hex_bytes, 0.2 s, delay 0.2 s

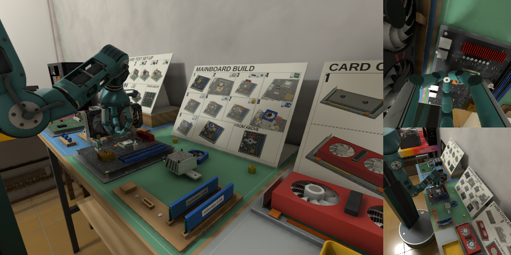R -255 206 650, -1 100 -1, 50 -1 -86, 9, tips 0 -13 152, 10 6 152, -12 7 152. Base. Camera 1060, -1 29 96, 100 2 0

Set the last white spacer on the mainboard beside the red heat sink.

801800847800800800FFF800800800800800800800800800800800800
